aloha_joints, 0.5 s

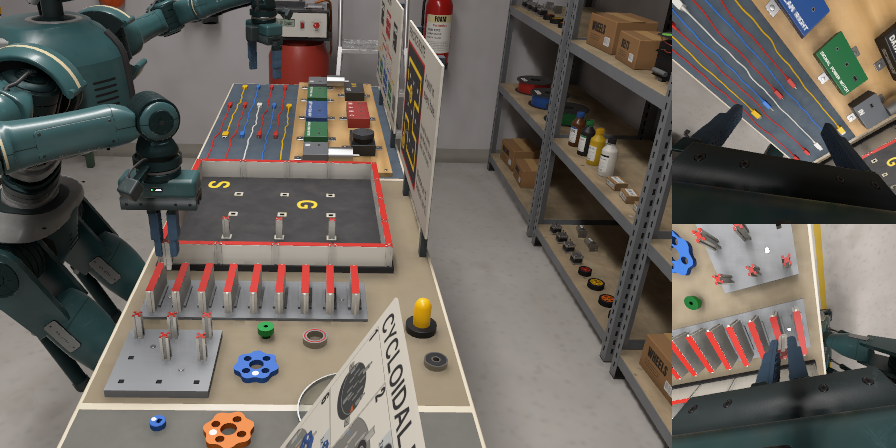R joints 69 97 -63 129 -85 93 -57, 300 -394 958, 1 0 -100, -100 1 -1, 11. L joints 101 81 -81 103 -84 109 -122, 386 438 1038, 0 0 -100, 57 -82 0, 110. Torso joints 356. Base. Camera 532 -1289 1448, 3 89 -45, 100 -2 3
[1.756, 1.406, -1.411, 1.793, -1.463, 1.900, -2.122, 1.00, 1.207, 1.687, -1.101, 2.245, -1.476, 1.624, -0.995, 0.10, 0.356, 0.000, 0.000, 0.000]

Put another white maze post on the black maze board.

[1.757, 1.405, -1.410, 1.792, -1.462, 1.901, -2.123, 1.00, 1.299, 1.271, -1.134, 2.333, -1.509, 1.746, -0.516, 0.00, 0.355, 0.000, 0.000, 0.000]
